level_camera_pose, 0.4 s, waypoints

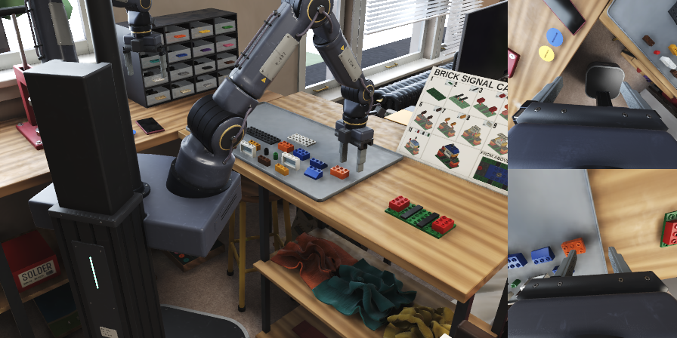R 268 634 1186, 0 100 0, 51 0 -86, 60. L -360 431 1465, 0 100 0, 96 0 -29, 110. Base. Camera 700, -1 48 88, 100 3 0
R567658546500600500551500414060 L410608616500600500596500471110 B500500500

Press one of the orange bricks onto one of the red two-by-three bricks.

R561662554500600500566500424060
